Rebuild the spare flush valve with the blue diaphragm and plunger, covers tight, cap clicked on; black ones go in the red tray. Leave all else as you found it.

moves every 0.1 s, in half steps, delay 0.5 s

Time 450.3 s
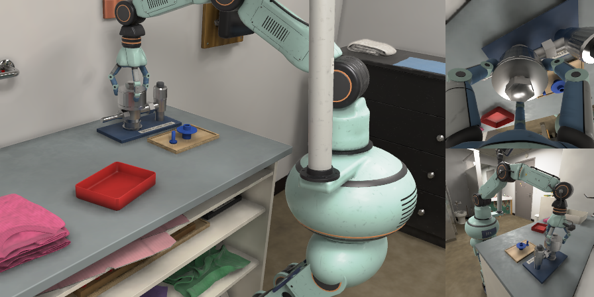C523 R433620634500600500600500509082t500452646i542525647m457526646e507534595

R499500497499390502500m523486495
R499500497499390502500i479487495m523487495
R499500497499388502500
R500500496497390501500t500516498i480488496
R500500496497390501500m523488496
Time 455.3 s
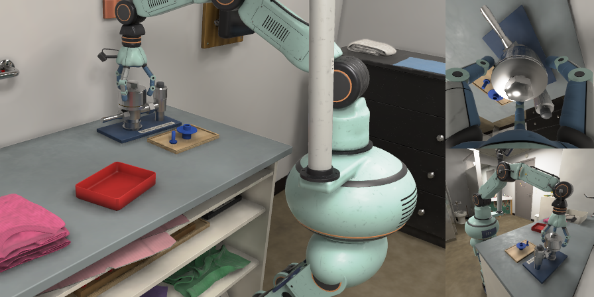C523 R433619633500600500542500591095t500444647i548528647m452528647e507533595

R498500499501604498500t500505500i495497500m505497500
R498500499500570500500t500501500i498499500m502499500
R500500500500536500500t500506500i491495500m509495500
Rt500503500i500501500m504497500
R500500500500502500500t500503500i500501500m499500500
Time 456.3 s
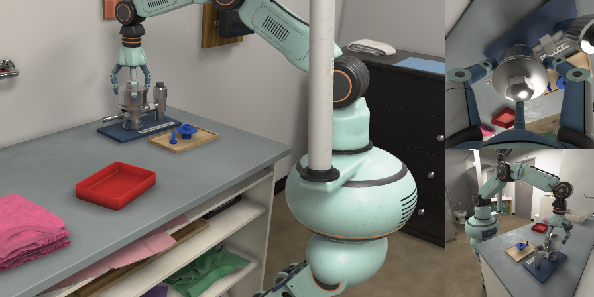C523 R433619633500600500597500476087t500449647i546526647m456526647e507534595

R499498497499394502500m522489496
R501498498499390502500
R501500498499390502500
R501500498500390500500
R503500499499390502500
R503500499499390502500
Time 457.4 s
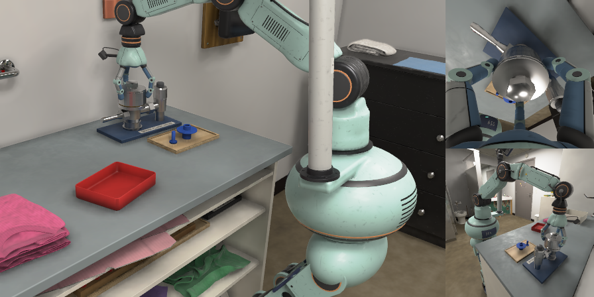C523 R434619633500600500534500594083t500452647i544525647m457525646e508533595

R502500501500392500500
R502500501500390500500
R502500501497390501500
R502500501497390501500
R501500503498390499500
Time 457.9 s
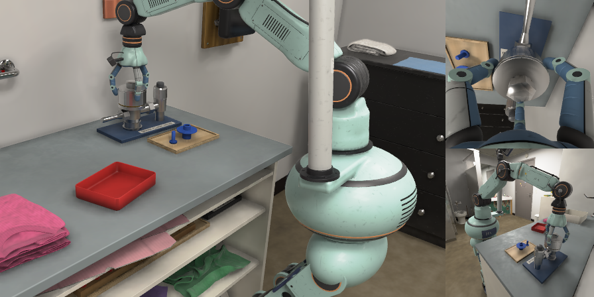C523 R434619633500600500436500577083t500452647i544525647m457525646e508532595

R501500503500392500500
R499500502499392502500
R499500502497390501500
R499500502498390499500
R500500500500388500500
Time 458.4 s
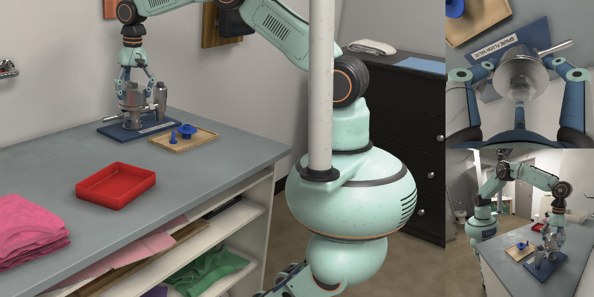C523 R434619634500600500401500485083t500452647i544525647m457525646e508533595

R500500500500390500500
R500500500498390499500
R498500499498390499500
R498500499500390500500
R500500500500398500500t500511498i483491497m516491497
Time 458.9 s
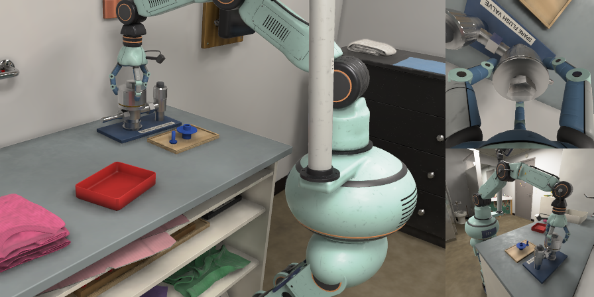C523 R434619634500600500461500408083t500452647i544525647m457525646e508533595

R500500500500428500500t500504500i494497500m506497500
R500500500t500499500i501501500m499501500
R500500500500534500500t500497500i503501500m498502500
R500500500500584500500t500495500i504502500m496502500
R500500500499608497500t500493500i505503500m496502500
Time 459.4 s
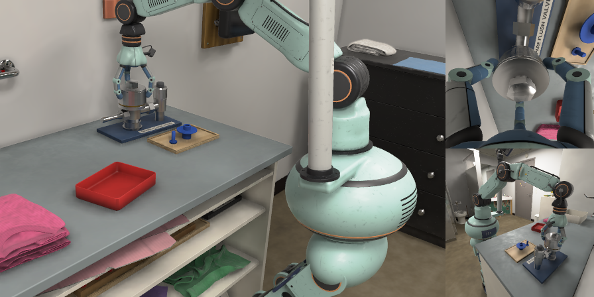C523 R433619634500600500559500419083t500452647i544525647m457525646e507533595

R501500498499610497500t500496500i502502500m498501500
R500500500500610500500i499500500
R500498500502610501500i499499500
R500500500501610498500
R500502500499610497500
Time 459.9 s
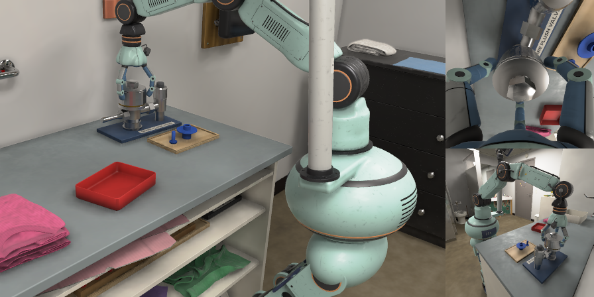C523 R433619634500600500543500410092t500448647i548527647m453527647e507534595

R500502500498610499500
R500500500500608500500
R501498498501610498500
R501500498501608498500
R500500500501610498500
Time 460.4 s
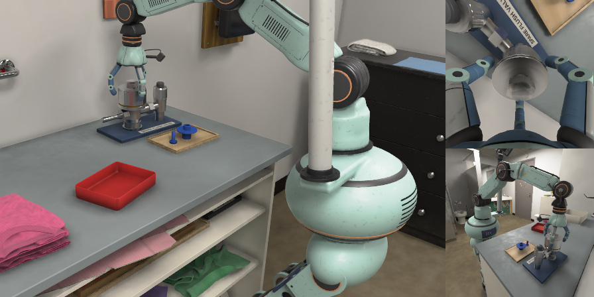C523 R433619634500600500444500417095t500445647i549528647m452528647e507534595

R500500500500610500500
R500500500500608500500
R500500500500608500500
R500500500500610500500
R500500500501612498500
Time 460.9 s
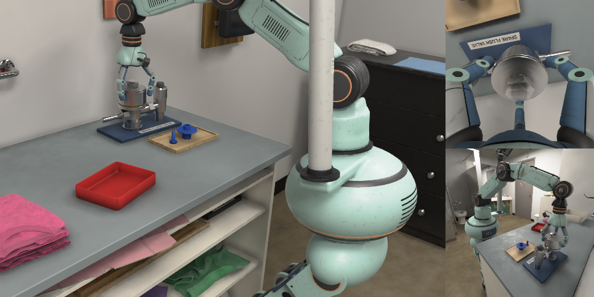C523 R433619633500600500400500495095t500445647i549528647m452528647e508533595

R500500500501610498500
R500502500500610500500
R500500500500610500500
R500500500500612500500
R500500500500610500500
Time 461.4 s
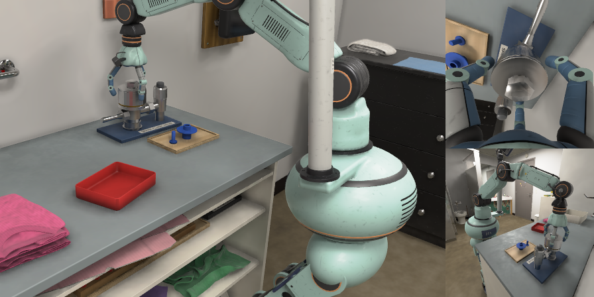C523 R433619633500600500444500583095t500445647i549528647m452528647e508533595

R501500498500610500500
R501500498501612498500
R500500500501610498500
R500500500500610500500
R500500500500604500500t500505500i495498500m505497500
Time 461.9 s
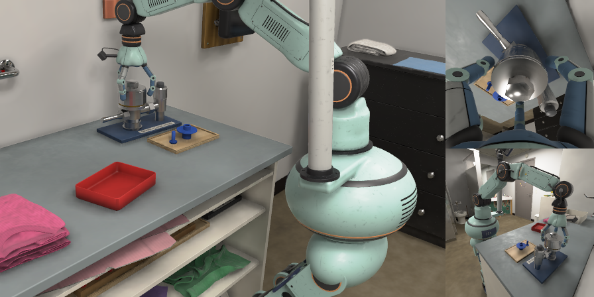C523 R433619633500600500542500591095t500445647i549528647m452528647e508533595

R500500500500570500500t500501500i498499500m502499500
R500500500500536500500t500506500i491495500m509495500
Rt500503500i496498500m504498500
Rt500499500i500501500m501500500
R500500500500500500500t500505499i492496499m507496499
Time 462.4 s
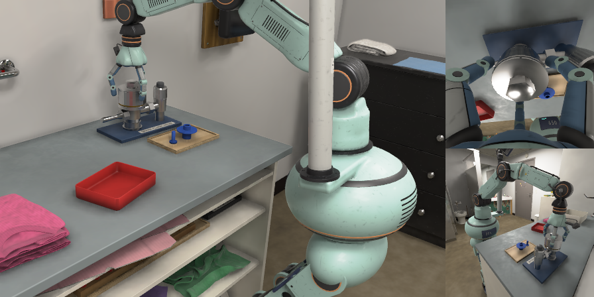C523 R433619633500600500599500510095t500445647i549528647m452528647e508533595

Rt500512499i484491498m516491498
R500500500500492500500t500517498i478487496m521487496
R500500500500454500500i479488496
R500500500500412500500
R500498500500392500500m521489496
R500500500500388500500i480487496
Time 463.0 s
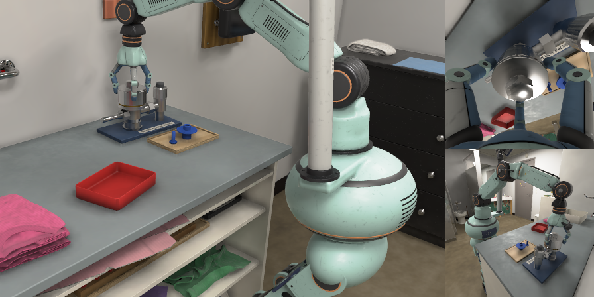C523 R434619633500600500597500476085t500449646i544525647m457525646e508533595

R499500502499390502500
R499500502499390502500
R499500502500388500500
R499500502500388500500
R499500502499390502500
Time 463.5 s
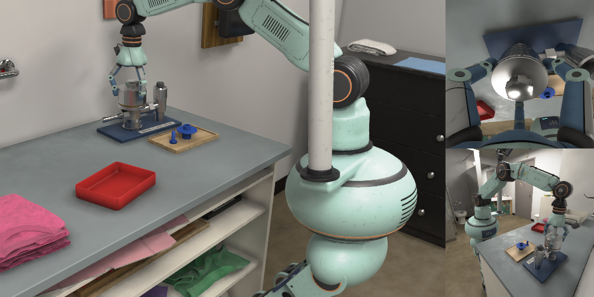C523 R434619633500600500595500530083t500450647i543525647m457524647e508533595

R499500502499388502500
R499500502499388502500
R499500502499390502500
R497500501499392502500
R497500501499388502500
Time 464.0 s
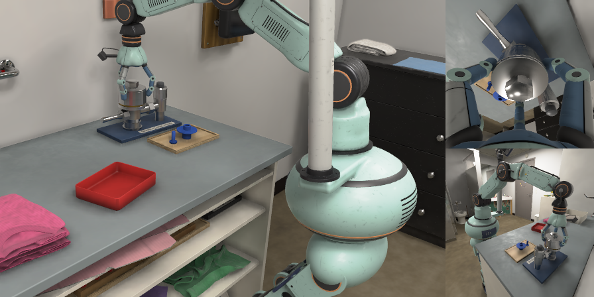C523 R434619633500600500513500599083t500450647i543525647m457524646e508533595

R497500501499388502500
R497500501500388500500
R497498501500390500500i480488496m520491496
R497498501497390501500
R498496499497390501500
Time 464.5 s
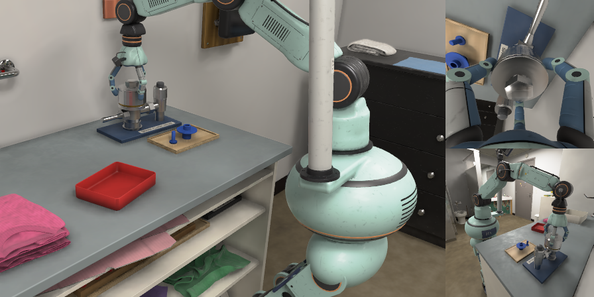C523 R434619634500600500421500562083t500449647i543525647m458524646e508533595

R498496499499390502500
R498496499499388502500
R498494499499390502500
R500494500499388502500
R500494500500396500500m518489497
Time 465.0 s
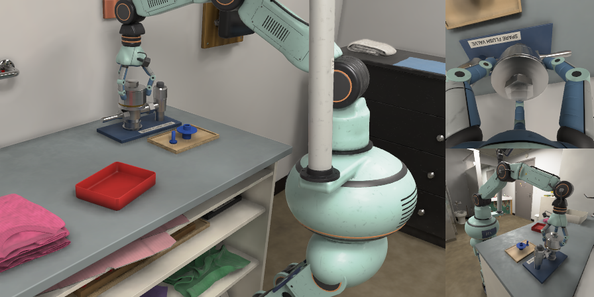C523 R433619634500600500407500463083t500449647i544524647m459524646e507534595

R500494500498436499500
R500498500498476499500
R500498500500496500500
hold
R500494500
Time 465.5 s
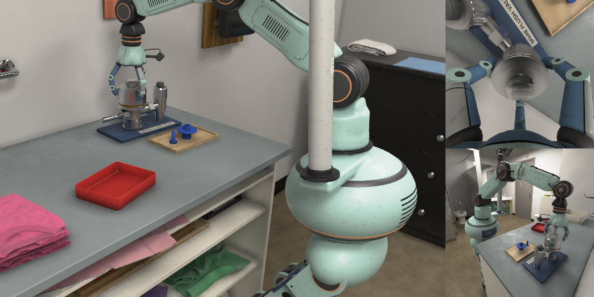C523 R433618634499600500475500403083t500450647i544524647m459525646e508533595

R500482500
R500466500
R501452498
R502444496
R504448484
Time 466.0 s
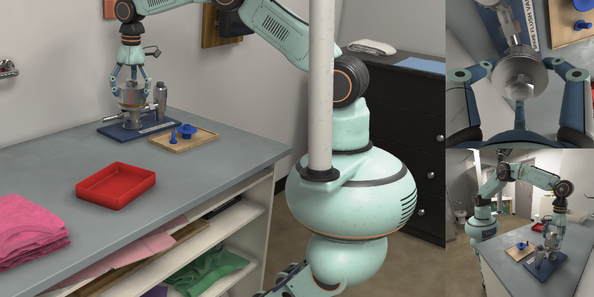C523 R433618633500600500504500400083t500450647i544525647m458524647e507533595

R506464468
R511480440
R519494415
R522502403
R521514405
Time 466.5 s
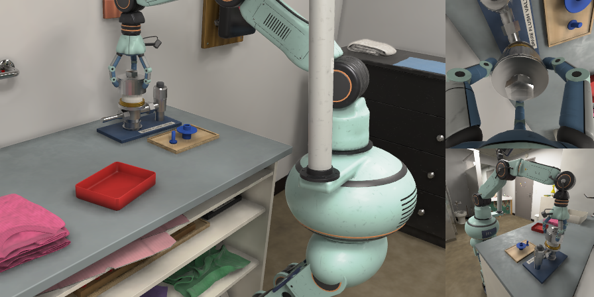C523 R433608633500600500504500400083t500450647i544525647m458524647e509530594

R518542419
R516572435
R513590447
R510592454
R509594463
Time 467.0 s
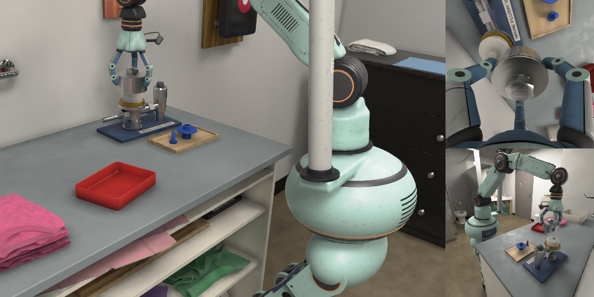C523 R437605613500600500504500400083t500450647i544525647m458524647e516516583

R508592471
R505580483
R502558494
R501538498
R500524500t500512498i484490497m515492497
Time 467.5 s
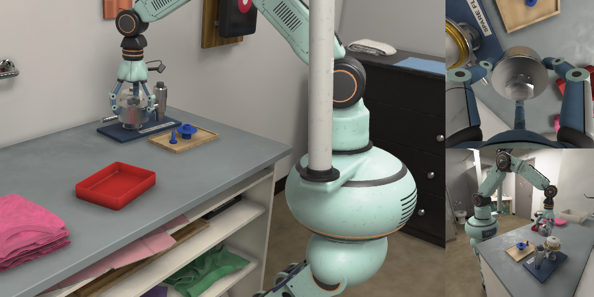C523 R441626597500600500504500400083t500450647i544525647m458524647e511519579

R500512500t500504500i495496500m505497500
Rt500499500i501501500m499501500
Rt500497500i502501500m497501500
Rt500495500i504502500m496502500
Rt500492500i506504500m492504500
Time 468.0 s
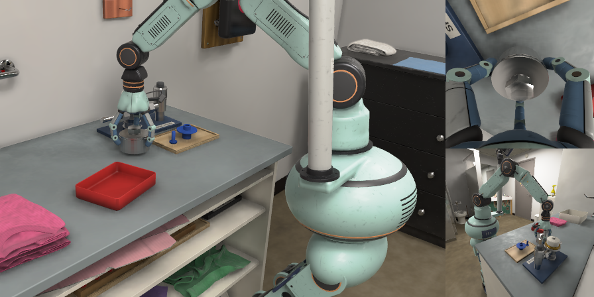C523 R441644594500600500504500400083t500450647i544525647m458524647e506526579

Rt500495500i504503500m494503500
Rt500498500
hold
hold
R500482500
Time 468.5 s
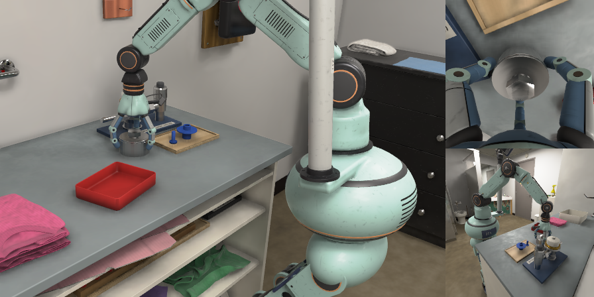C523 R441645594500600500504500400092t500445647i548527647m455526647e506526579

R500462500t500507500i496498500m505497500
R499434502i491494500m509495500
R500414506t500505500m504498500
R496404520t500501500i496498500m504498500
R492402536i497499500m503498500
R488412556t500502500
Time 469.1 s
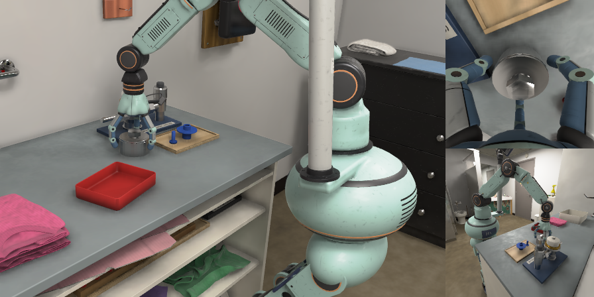C523 R441642594500600500504500400100t500442647i551529647m450529647e507524579

R485426569t500504500
R482452586i495497499m505497499
R480478598t500503500i500500499m500500499
R477494605i501500500m499501500
R479506599
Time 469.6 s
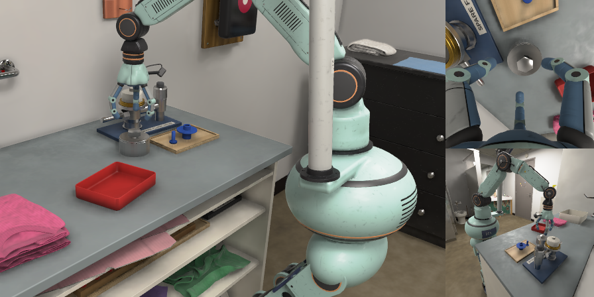C523 R440618600500600500504500400084t500448647i542524647m458524647e515516580

R485528574
R490548546
R495550522
R498542506
R501522498
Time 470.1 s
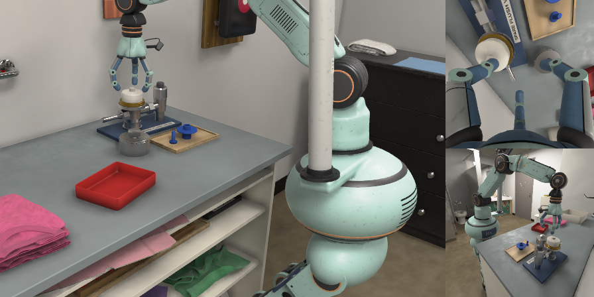C523 R436609622500600500504500400078t500452647i540523646m460523646e512523588

R501508498
hold
Rt500506500i495497500m505497500
Rt500512500i489494500m510494500
Rt500512500m510494500
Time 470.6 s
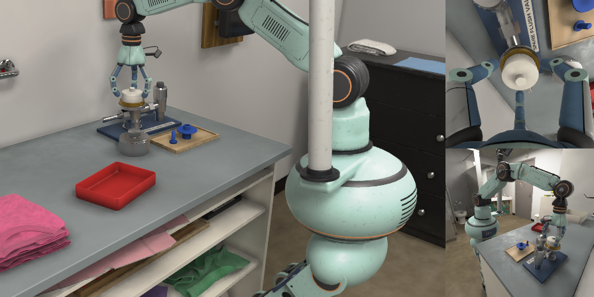C523 R433619634500600500504500400079t500453647i541523647m459524647e507534595

Rt500507500
Rt500503499i495497499m504497499
Rt500507498i490494497m510494497
Rt500511496i485491495m514492495
Rt500511497m514492496
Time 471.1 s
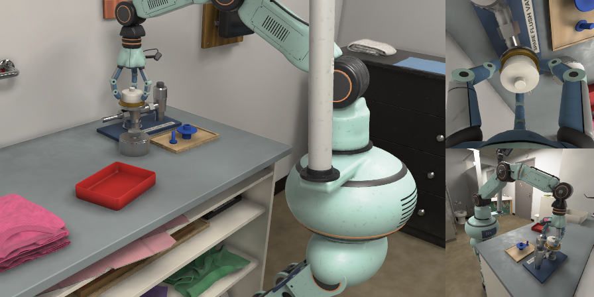C523 R433620633500600500504500400064t500461647i535520647m465520647e507534595

Ri487493496
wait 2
R500484500
R498466499
R498454495
R496454488
R486470464
R476492436
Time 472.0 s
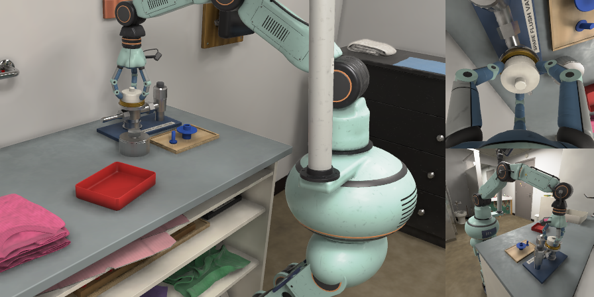C523 R433619633500600500504500400060t500463646i533519646m467519646e508533595

R469508416
R467514407
R466526404
R467538407
R466550408
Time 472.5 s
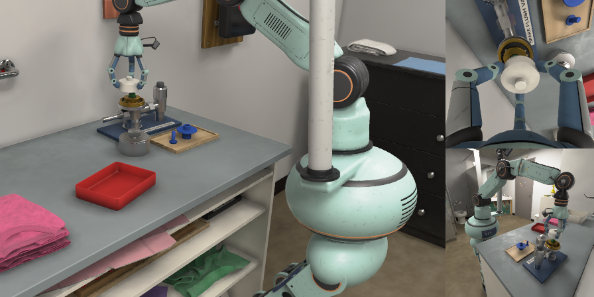C523 R431610625500600500504500400060t500463646i533519646m467519646e508530591

R467554411
R471560417
R473566424
R475574429
R478576437
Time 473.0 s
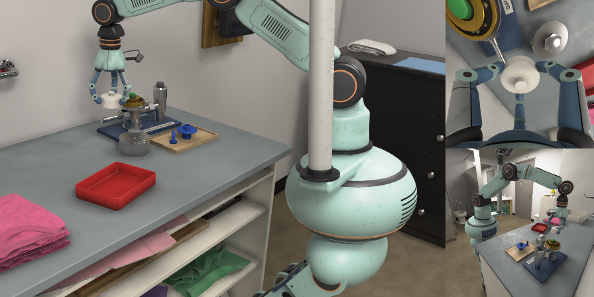C523 R421619600500600500504500400060t500463646i533519646m467519646e502533580

R486568460
R493556484
R499540497
R500526500t500508498i490494497m510494497
R500512500t500503499i497498499m503498499
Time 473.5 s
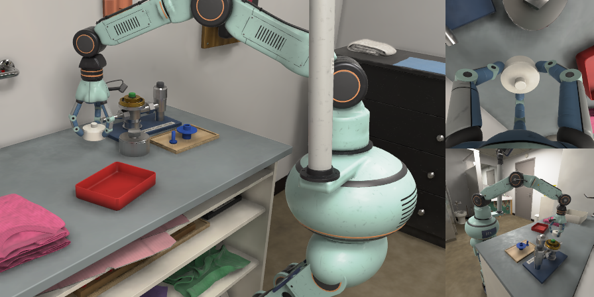C523 R414638580500600500504500400060t500463646i533519646m467519646e494544571

Rt500499500i501501500m499501500
Rt500497500i503502500m497501500
Rt500495500i504502500m496502500
Rt500492500i506504500m493504500
Rt500494500i505503500m496503500
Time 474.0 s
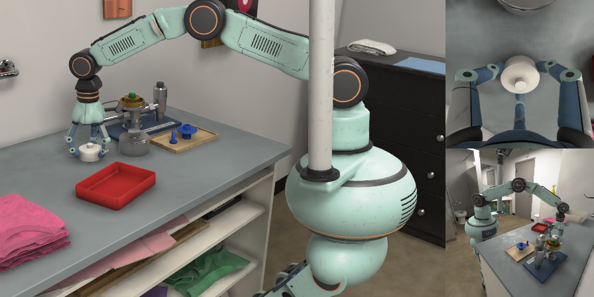C523 R413647578500600500504500400060t500462646i533519646m467519646e492549570

Rt500497500i503502500
hold
hold
R500484500
R502464501t500505500i495497500m505497500
R503442508i491495500m508495500
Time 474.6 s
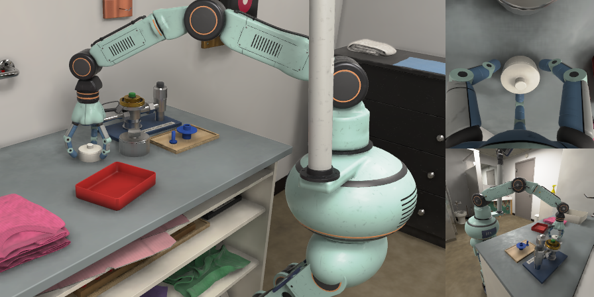C523 R413647578500600500504500400077t500454646i540523646m460523646e492549570

R506428517t500505500i496498500m504497500
R514422540t500505500i496498500m504497500
R523426561t500505500i497498500m503498500
R527432578t500501500
R529440583t500505499i492495498m508496498
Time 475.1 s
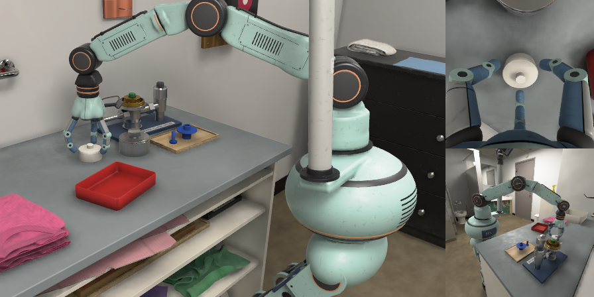C523 R413642578500600500504500400072t500456646i538522647m462522646e492547570

R532448586t500503500i497498500m503498500
R533456589t500507499i493496498m507496498
R535468594t500499501i503502501m497502501
R534480598
R534492598
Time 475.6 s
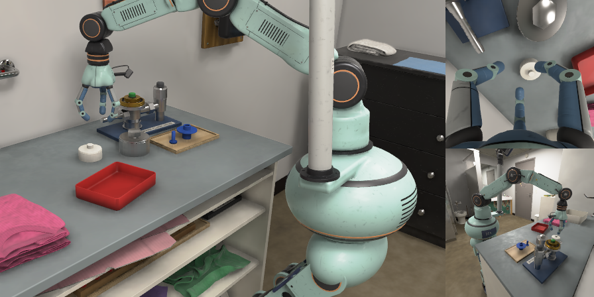C523 R419621595500600500504500400056t500463646i530518646m469518646e500534577

R533500593
R529510577
R520522558
R509530530
R504534510
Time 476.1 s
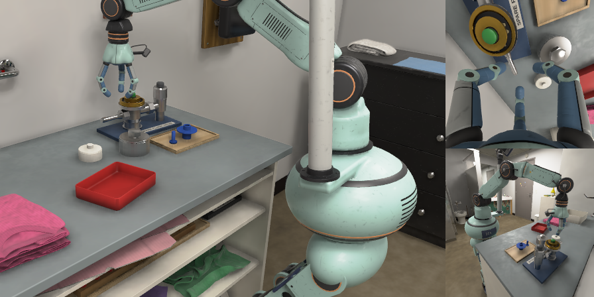C523 R429613621500600500504500400055t500464647i530518647m470518646e507530589

R500522500
hold
hold
R501500498
hold
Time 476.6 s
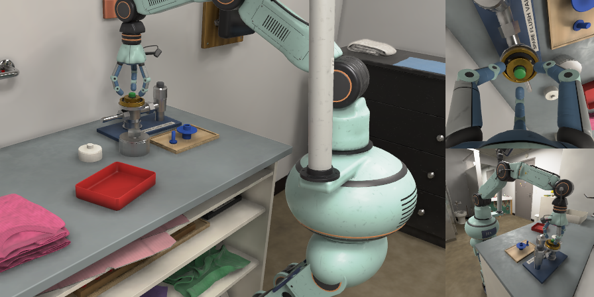C523 R433619633500600500504500400056t500464647i531518647m469518646e507533595

hold
R500504500
R500506500
R500508500
R500508500
R500508500
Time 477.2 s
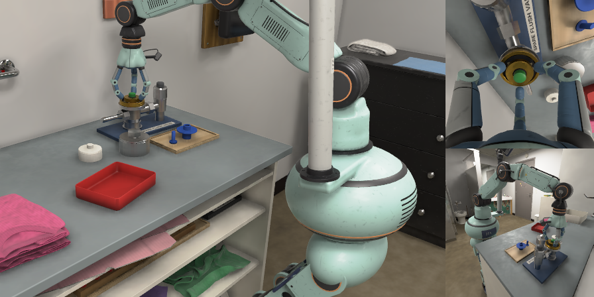C523 R433620633500600500504500400056t500464647i531518647m469518646e507534595

R500500500t500499500
hold
hold
hold
hold
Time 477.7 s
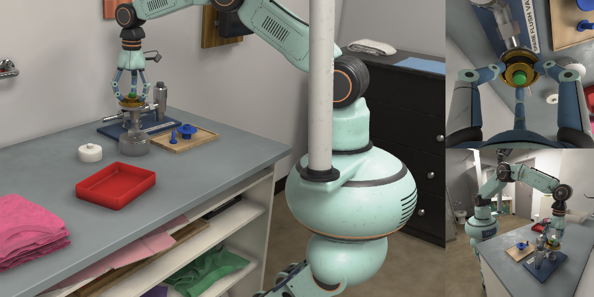C523 R433622633500600500504500400056t500464647i531518647m469518646e507534595

hold
Rt500505500i496498500m504498500
Ri498499500m502499500
Rt500506498i492495498m507496498
Rt500512496i485491495m514491495
Rt500516494i480488491m520488492
Ri482490492m518490493
hold
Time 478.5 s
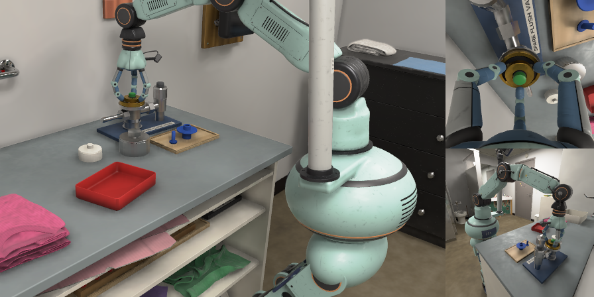C523 R434622633500600500504500400051t500467647i529517647m471517646e507534595

R500500500
hold
Ri482491493
hold
hold
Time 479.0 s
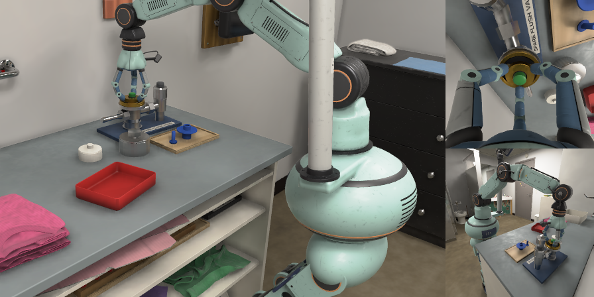C523 R433622633500600500504500400044t500470646i526514646m474515645e507534595

R500488500
R500474500
R500464500
R501462498
R502466490
R505470478
R511484453
R516498429
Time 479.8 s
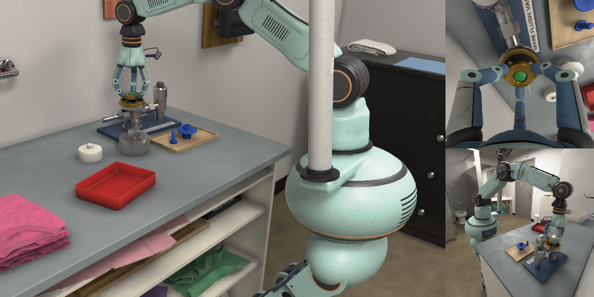C523 R433618633500600500504500400044t500470646i526514646m474515646e508533595

R518508412
R519514406
R520526409
R521540411t500513496i482492493m518489493
R517550421
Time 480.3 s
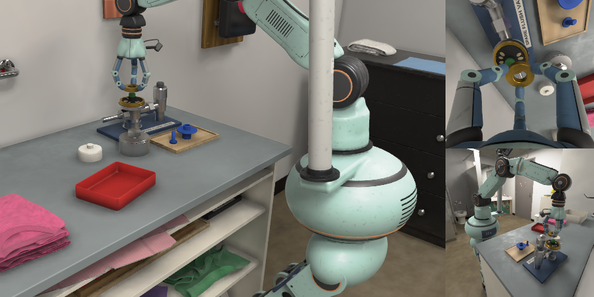C523 R436612624500600500504500400044t500470646i526514646m474515646e511524589

R514552432
R510552459
R505548483
R502536496
R500522500t500510497i486493495m514492495
